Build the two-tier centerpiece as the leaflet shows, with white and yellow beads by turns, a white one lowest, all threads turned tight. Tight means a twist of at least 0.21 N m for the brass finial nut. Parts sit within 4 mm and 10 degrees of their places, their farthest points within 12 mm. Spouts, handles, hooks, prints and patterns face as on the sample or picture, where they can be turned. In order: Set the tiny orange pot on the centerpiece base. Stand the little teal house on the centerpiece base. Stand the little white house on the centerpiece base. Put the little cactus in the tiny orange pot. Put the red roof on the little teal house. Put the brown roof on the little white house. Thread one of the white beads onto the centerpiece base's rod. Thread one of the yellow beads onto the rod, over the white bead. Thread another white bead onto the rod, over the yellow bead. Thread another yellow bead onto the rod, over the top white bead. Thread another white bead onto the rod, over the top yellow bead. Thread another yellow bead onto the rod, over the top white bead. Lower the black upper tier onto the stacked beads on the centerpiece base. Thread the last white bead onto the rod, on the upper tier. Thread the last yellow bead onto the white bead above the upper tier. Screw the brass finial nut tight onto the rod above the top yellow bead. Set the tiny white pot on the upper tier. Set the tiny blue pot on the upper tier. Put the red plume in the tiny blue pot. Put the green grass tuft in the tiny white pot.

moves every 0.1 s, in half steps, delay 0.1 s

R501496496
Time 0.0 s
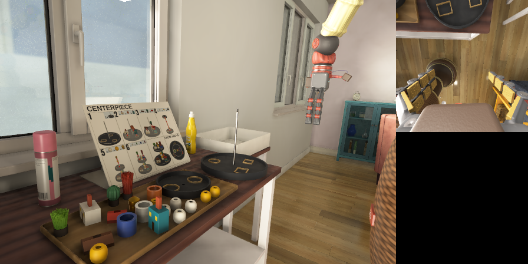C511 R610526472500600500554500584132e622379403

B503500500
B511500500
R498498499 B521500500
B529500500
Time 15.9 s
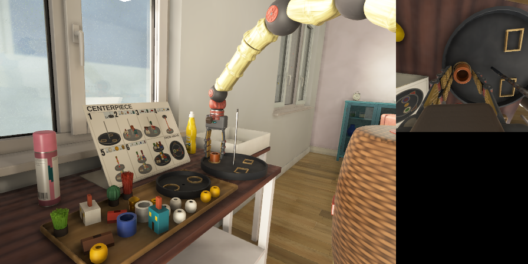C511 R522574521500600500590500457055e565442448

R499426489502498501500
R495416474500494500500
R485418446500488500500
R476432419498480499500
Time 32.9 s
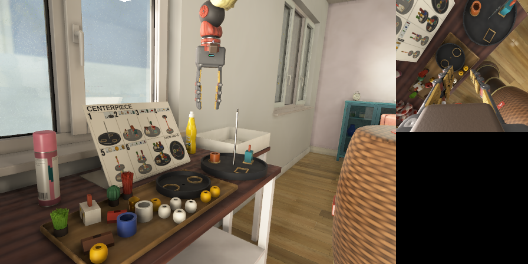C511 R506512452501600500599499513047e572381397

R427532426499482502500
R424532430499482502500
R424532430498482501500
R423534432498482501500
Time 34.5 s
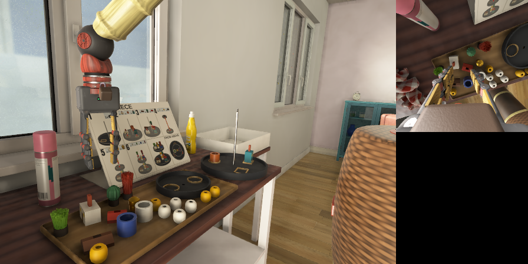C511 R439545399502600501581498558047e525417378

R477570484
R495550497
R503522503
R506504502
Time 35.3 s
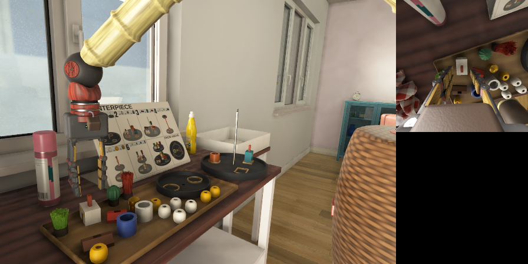C511 R433561395500600500579500562047e518431377

R503496503
R505496503
R505496503
hold
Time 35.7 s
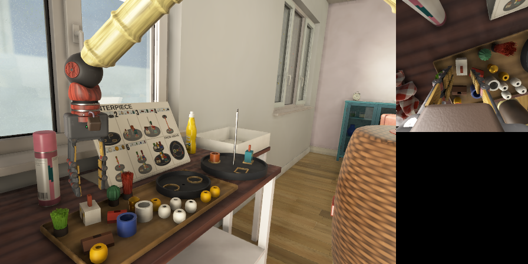C511 R433561395500600500579500562047e518431377

hold
hold
R502510501
R500524500
R501534498
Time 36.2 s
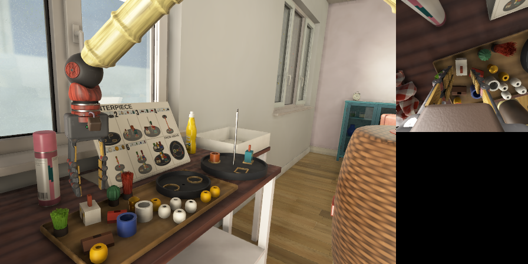C511 R433562395500600500579500562047e518431377

R501534498
R504538499
R504536501
R504532501
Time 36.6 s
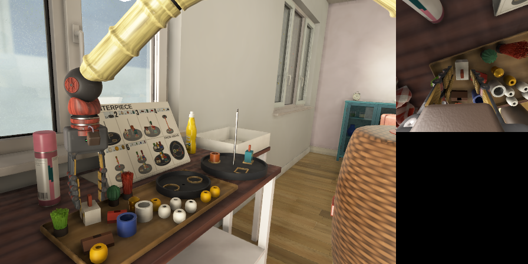C511 R432570395500600500579500562047e516438377

R504526501
R504516501
hold
R502494501
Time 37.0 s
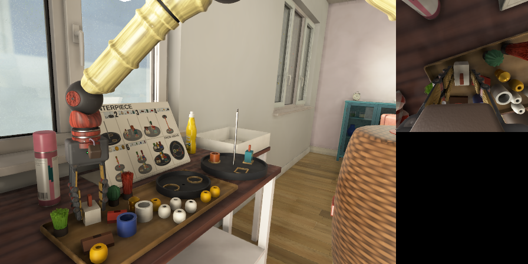C511 R432577395500600500579500562047e514442378

R504494499500500500487
hold
R502496501
hold
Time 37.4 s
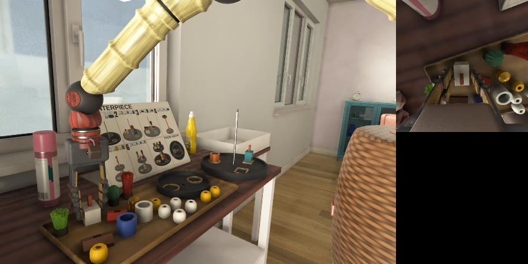C511 R432577395500600500579500562047e514442378

hold
hold
hold
hold
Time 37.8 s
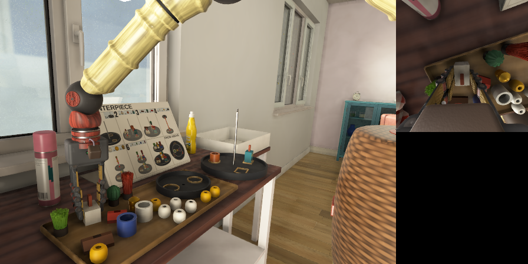C511 R432577395500600500579500562037e514442378

hold
hold
hold
R504494499
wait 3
R502476501
R506454502
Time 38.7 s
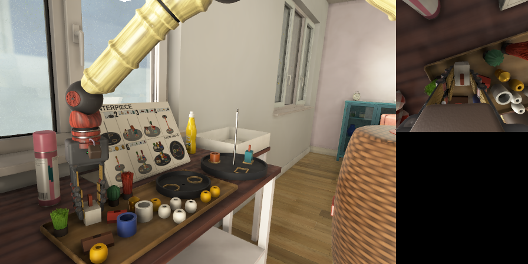C511 R432577395500600500579500562037e515442378

R518428509500504500500
R540422519500508500500
R563428535500514500500
R585448547498518499500
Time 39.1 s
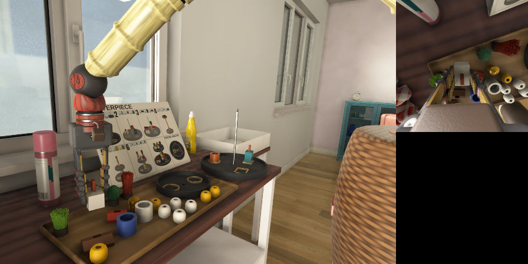C511 R436565397500600500580500560037e519430378

R596468553499520498500
R598480553501522498500
R598490553501522498500
R600492554501522498500
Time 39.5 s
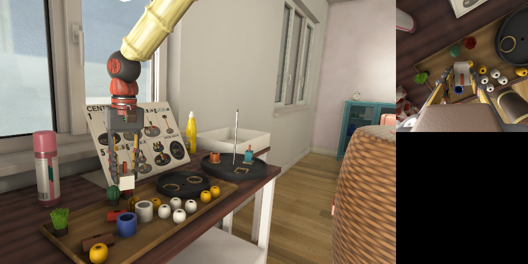C511 R455557407499600500588501548037e529416384

R599494555501522498500
R599494555501522498500
R598494559501522498500
R595492563501522498500
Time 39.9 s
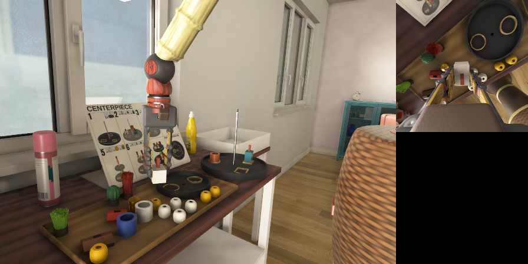C511 R475557418499600500594501533037e539408390

R592492566501522498500
R592494568501524498500
R589494571501524498500
R586494573501522498500
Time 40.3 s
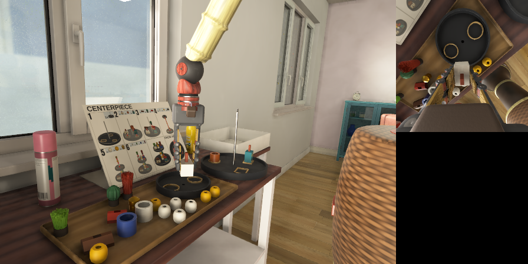C511 R492556430500600500598500519037e549403398

R581494576500522500500
R581494578502522501500
R578492581502522499500
R575492582501522498500
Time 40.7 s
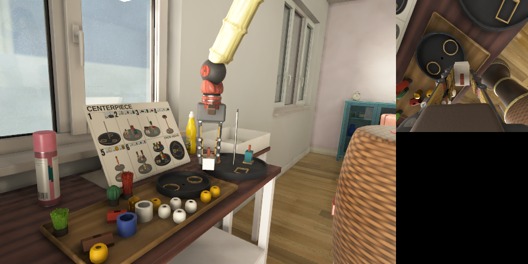C511 R510555445499600499600501502037e559400407

R572494586501522498500
R570496587502522499500
R570496587502522499500
R570498587502522499500
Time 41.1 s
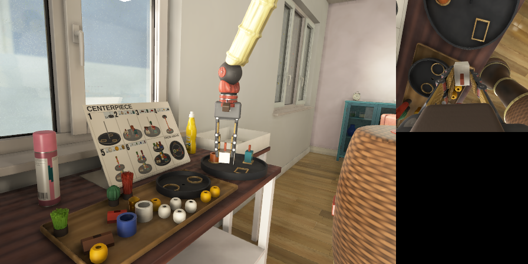C511 R528555465500600499599500484037e568401417

R568508585500522500500
R565522582500522500500
R556542569502518499500
R542558551502514499500
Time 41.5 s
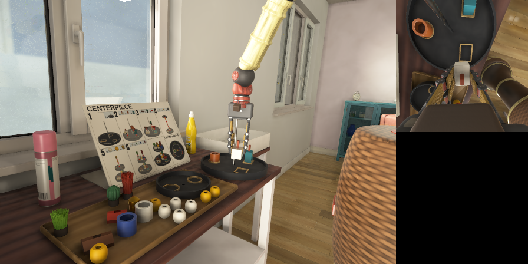C511 R543557483499600499595500468037e576405428

R522558527
R508546508
R501524498
hold
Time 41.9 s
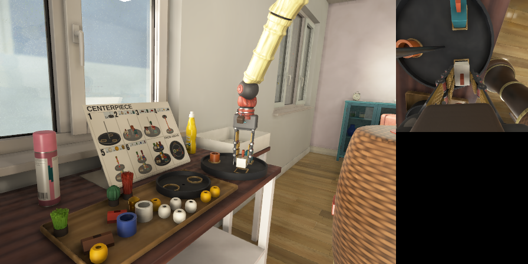C511 R549569491500600499592499462037e577415436

hold
hold
hold
hold
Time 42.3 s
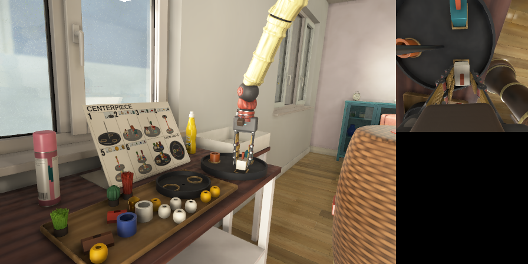C511 R549570491500600500592500462037e577416436

R497498497
R497498495
hold
hold
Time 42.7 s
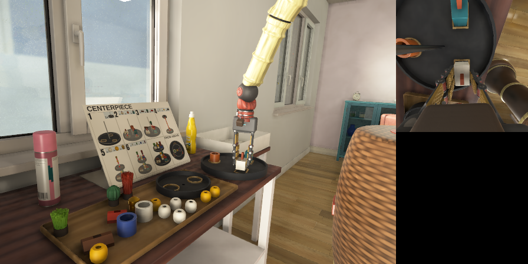C511 R548571491500600499592500462037e577416436

hold
R501498498
R501502498
R499506496
R501508496
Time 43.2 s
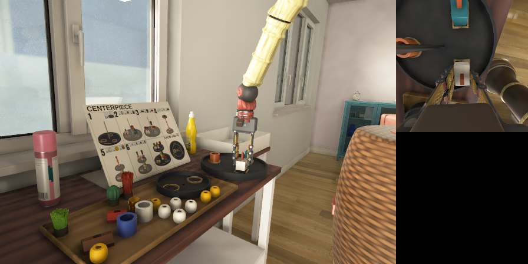C511 R548571491500600499592500462037e577416436

R501510496
R501508496
R501506498
hold
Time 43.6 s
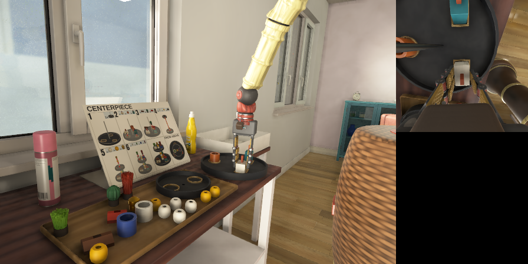C511 R548574490500600499592500462037e576418437

hold
hold
R501496496
hold
hold
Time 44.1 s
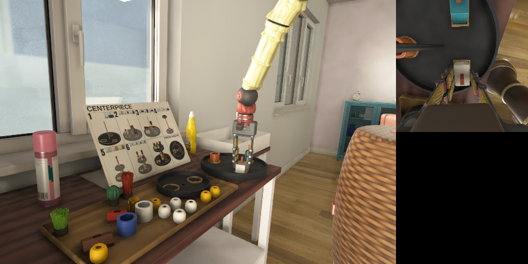C511 R548575490500600500592500462037e576419437

hold
R501496496
hold
hold
R501496498502500501510
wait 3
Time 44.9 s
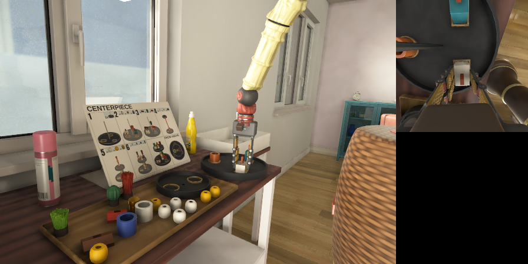C511 R548575490500600500592500462037e576419437

hold
hold
hold
hold
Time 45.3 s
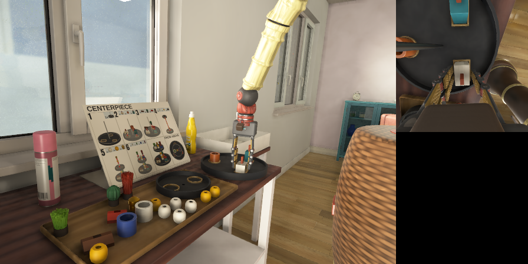C511 R548575490500600500592500462047e576419437

R501476496
R501456496
R497432495
R490422489
